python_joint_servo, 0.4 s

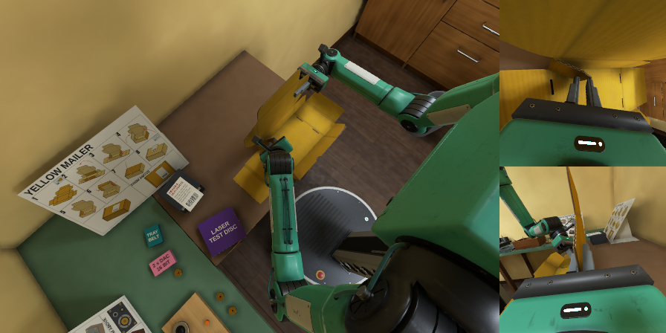R joints 11 14 -2 73 111 -94 -95, 528 -158 965, -2 99 13, 100 2 0, 3. L joints 3 16 -41 105 14 -55 36, 481 2 853, 48 -45 -75, -24 -89 38, 14. Torso joints 811. Base. Camera 267 288 1694, 24 -18 -95, -72 -70 -6
right.servo_j([0.193, 0.239, -0.029, 1.280, 1.940, -1.644, -1.663])
right.gripper.move(0.003)
left.servo_j([0.057, 0.280, -0.720, 1.840, 0.239, -0.967, 0.628])
left.gripper.move(0.014)
torso.move(0.811)
base.move(0.000, 0.000, 0.000)

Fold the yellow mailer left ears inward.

right.servo_j([0.192, 0.240, -0.029, 1.277, 1.936, -1.643, -1.664])
right.gripper.move(0.000)
left.servo_j([0.070, 0.193, -0.728, 1.809, 0.023, -1.066, 0.688])
